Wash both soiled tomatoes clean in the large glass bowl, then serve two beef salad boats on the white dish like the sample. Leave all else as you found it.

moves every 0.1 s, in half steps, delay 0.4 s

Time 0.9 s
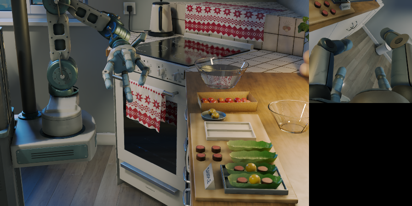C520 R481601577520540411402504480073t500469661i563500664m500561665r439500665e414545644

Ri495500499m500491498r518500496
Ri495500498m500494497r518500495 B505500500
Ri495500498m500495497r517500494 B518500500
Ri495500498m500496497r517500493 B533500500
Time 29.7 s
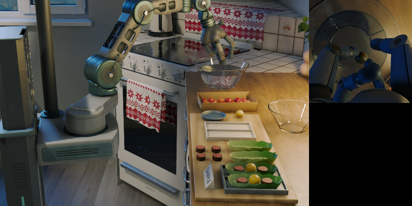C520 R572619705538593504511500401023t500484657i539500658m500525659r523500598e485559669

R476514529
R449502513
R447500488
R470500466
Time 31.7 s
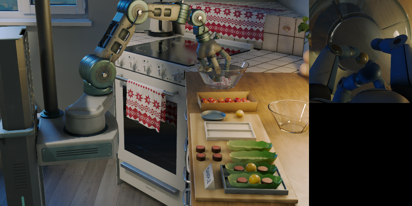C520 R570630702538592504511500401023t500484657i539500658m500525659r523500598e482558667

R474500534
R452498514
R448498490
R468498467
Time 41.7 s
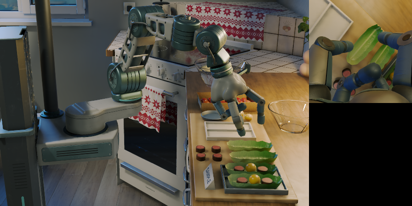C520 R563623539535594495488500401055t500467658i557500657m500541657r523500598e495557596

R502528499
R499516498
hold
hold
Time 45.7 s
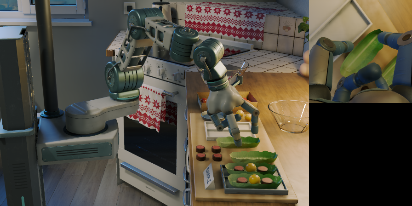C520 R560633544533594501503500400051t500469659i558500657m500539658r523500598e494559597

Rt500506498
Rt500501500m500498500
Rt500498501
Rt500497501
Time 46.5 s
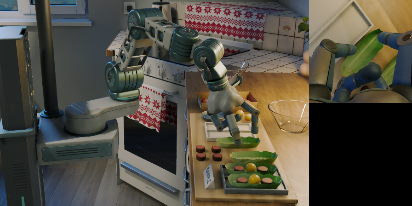C520 R560633544533594501503500400041t500476657i558500657m500536658r523500598e494559597

R496442533500504500500
R493448559500506500500
R490472584500506500500m500498500
R489492594500508500500
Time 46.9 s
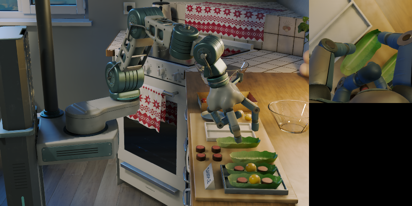C520 R560627545533594500502500400041t500474657i558500657m500534658r523500598e494557598

R488502595503508501500m500498500
R489504588501506502500m500498500
R492504570500504500500m500498500
R495502554500504500500m500498500
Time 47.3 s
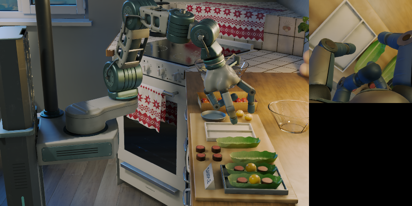C520 R558621561534594499497500400039t500474657i558500657m500532658r523500598e487552612

R495502529m500497500
hold
Rm500497499
hold
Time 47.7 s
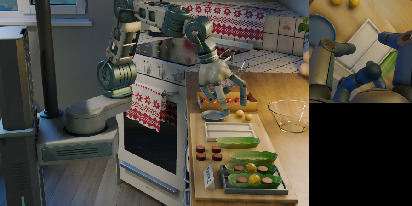C520 R556621577534594498493500400037t500474657i558500657m500530658r523500598e481549623

Rt500498499m500502499
Rm500502499
Rt500497499
Rt500496500m500502500
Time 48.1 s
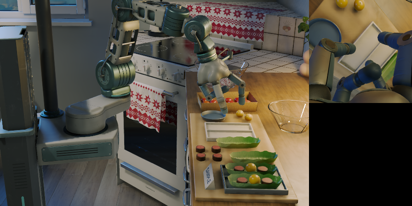C520 R556621578533594498493500400034t500474657i558500657m500527658r523500598e480549624

Rt500495501m500503500
Rt500495501
Rt500495501m500503500
Rt500495500m500503500
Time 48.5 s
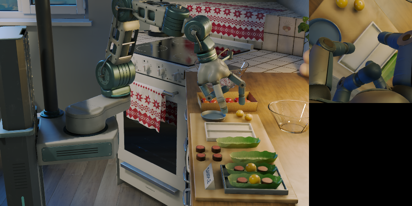C520 R556621578533594498493500400039t500471656i558500657m500529656r523500598e480549624

Rt500495500m500503500
Rm500504500
Rm500504500
Rm500504501
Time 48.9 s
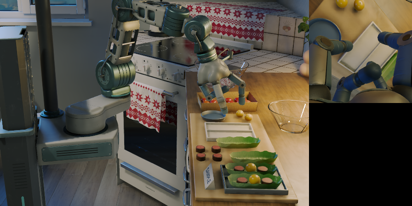C520 R556621578533594498493500400047t500466657i558500657m500532657r523500598e480549624

Rm500504501
R501500496
R502500474500498500500
R505500446500496500500
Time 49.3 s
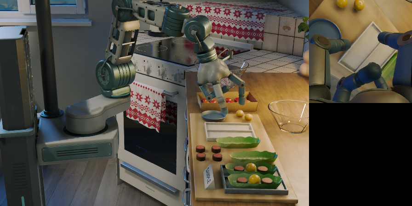C520 R556621578533594498493500400056t500461657i558500657m500536657r523500598e480549624

R507500420500496500500e531522441
R506502405500496500500e535524429
R503502402500496500500
R506502405500496500500
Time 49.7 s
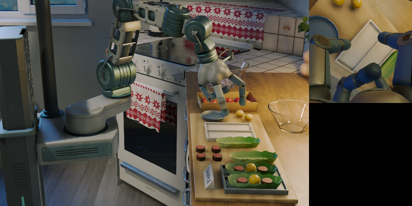C520 R556621572533594498494500400059t500461657i558500657m500539658r523500598e483550620

R504502423500496500500
R502500444499496498500
R501498470
hold
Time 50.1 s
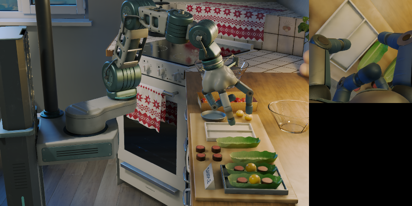C520 R558622552533594499497500400059t500461657i558500657m500539658r523500598e490554604

hold
R500500500
R502504499
R509516497
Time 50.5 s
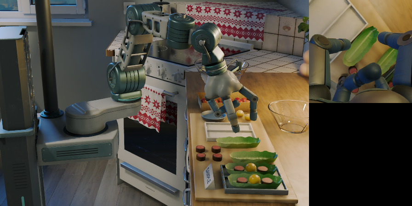C520 R558622544533594500499500400059t500461657i558500657m500539658r523500598e493556598

R516528497
R518538496
R514538497
R506532500
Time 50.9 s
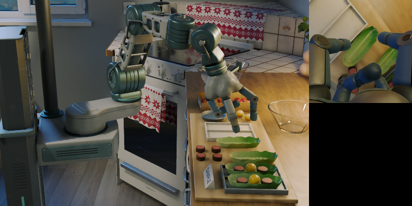C520 R559623544534594499499500400059t500461657i558500657m500539658r523500598e493556597

R501524497
R502512493
R504504486
R505500484
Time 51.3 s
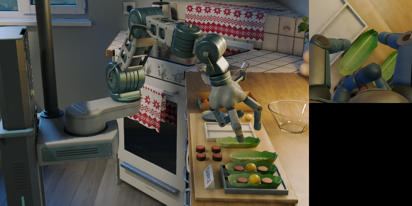C520 R562631543533594500499500400059t500461657i558500657m500539658r523500598e495558596

R504500482
R505500484
R504504486
R502506487t500500501
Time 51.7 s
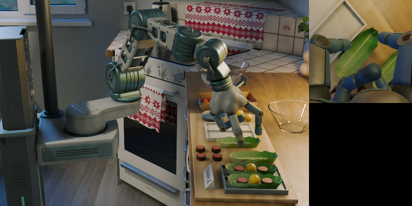C520 R562632541533594499499500400059t500461657i558500657m500539658r523500598e496559594

R503506489
R504508492
R501510496t500502501
R499512496t500503500
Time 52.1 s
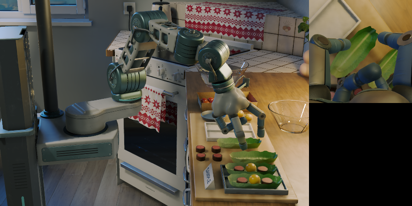C520 R563633538534594499499500400059t500461657i558500657m500539658r523500598e497560591

R499508498500500500500
Rt500500499
Rt500499499
hold
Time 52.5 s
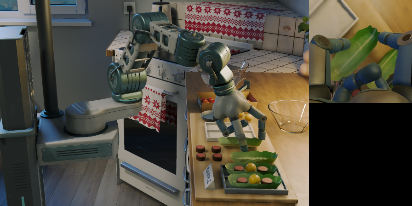C520 R563634537533594500499500400058t500462658i558500657m500539658r523500598e498561590

hold
hold
R499494503
R497488503
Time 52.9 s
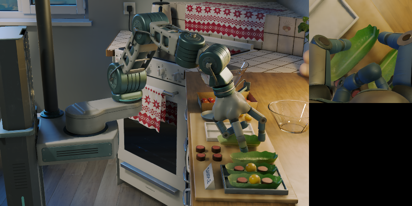C520 R563635536533594500499500400058t500462657i558500657m500539658r523500598e498561590

R494486502
R494486502
R496490501
hold
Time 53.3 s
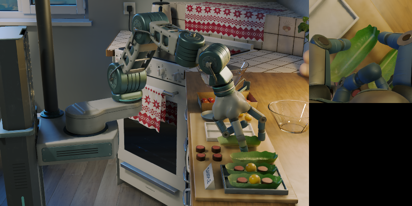C520 R563634537533594500499500400059t500461657i558500657m500539658r523500598e498561591

hold
R499506498500486500500e503512489
R499510496499476498500
R499512496501482497500
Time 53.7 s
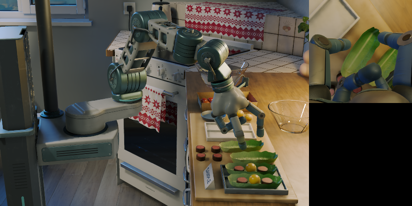C520 R562632537534594500499500400059t500461657i558500657m500539658r523500598e497560591

R500512500502492499500
R501510502500498500500
R500506500
hold
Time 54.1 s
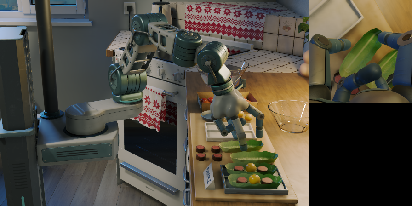C520 R562633537534594503509500400059t500461657i558500657m500539658r523500598e497562589

hold
hold
R500500500t500503501m500498501
hold
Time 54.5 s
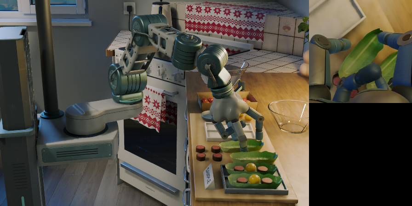C520 R562635537534594504511500401059t500461657i558500657m500539658r523500598e497562588

hold
Rt500504499m500498500
Rt500505499m500498500
hold
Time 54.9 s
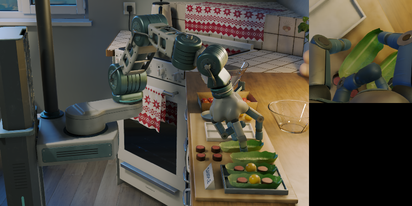C520 R562635537534594504511500401056t500463658i558500657m500538658r523500598e497562588

Rt500503500
Rm500498500
hold
hold
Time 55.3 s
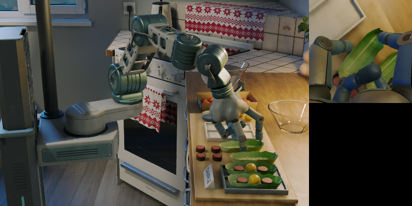C520 R562635537534594504511500401049t500468657i558500657m500536658r523500598e497562588

R499470504t500501500
R497442511500502500500t500502500
R494440540500508500500m500498500
R491456573500510500500t500502499
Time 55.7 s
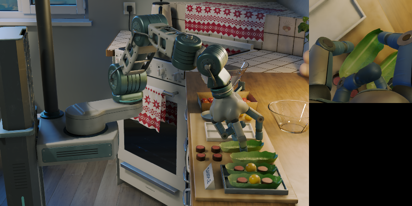C520 R562635537534594504511500401047t500469658i558500657m500535659r523500598e497562588

R486476597500512500500
R484492603500512500500m500498500
R484502602501512502500
R485504600501512502500
